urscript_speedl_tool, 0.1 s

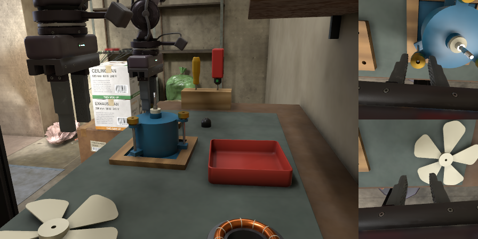R -159 118 412, 0 100 1, -16 1 -99, 37. L -79 165 699, 1 100 0, -26 0 -97, 34. Base. Camera 1131, -1 29 96, 100 3 0

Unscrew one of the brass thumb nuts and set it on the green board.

speedl(in_tool([0.000, 0.000, 0.000, 0.00, 0.00, 0.00]), a=5) # right
rq_move(170) # right
speedl(in_tool([-0.004, 0.000, -0.005, 0.00, -0.01, 0.94]), a=5) # left
rq_move(177) # left
set_base([0.000, 0.000, 0.00])
